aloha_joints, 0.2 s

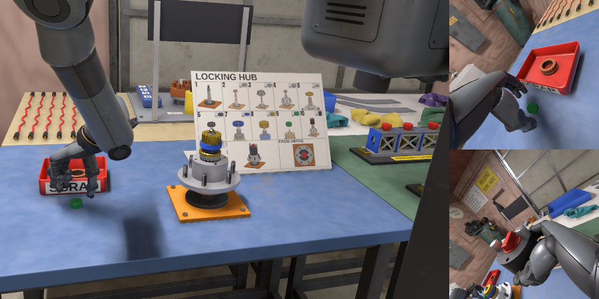R joints -67 62 12 125 12 30 114, 349 -352 345, 41 88 -26, 91 -42 0, 76, tips 9 1 123, 28 92 125, 6 95 125, -17 95 121. L joints 56 50 -109 78 23 -47 127, 595 300 48, 0 0 -100, -82 -57 0, 58, tips 17 -9 124, 27 -84 125, 6 -84 125, -13 -40 66. Torso joints 907. Base. Camera -294 539 505, 76 -55 -36, -56 -83 8
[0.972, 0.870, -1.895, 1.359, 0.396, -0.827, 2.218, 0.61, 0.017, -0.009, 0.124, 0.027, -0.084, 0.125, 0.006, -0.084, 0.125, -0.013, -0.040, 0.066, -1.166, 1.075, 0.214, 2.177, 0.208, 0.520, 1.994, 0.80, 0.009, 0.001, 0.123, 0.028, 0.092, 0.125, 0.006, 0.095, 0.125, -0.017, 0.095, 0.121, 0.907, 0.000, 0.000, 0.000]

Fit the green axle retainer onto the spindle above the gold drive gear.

[0.970, 0.870, -1.895, 1.358, 0.391, -0.825, 2.221, 0.60, 0.017, -0.010, 0.124, 0.027, -0.082, 0.125, 0.006, -0.082, 0.125, -0.013, -0.040, 0.066, -1.174, 1.073, 0.222, 2.184, 0.207, 0.520, 1.995, 0.64, 0.018, 0.043, 0.118, 0.027, 0.069, 0.124, 0.005, 0.082, 0.124, -0.016, 0.089, 0.121, 0.907, 0.000, 0.000, 0.000]
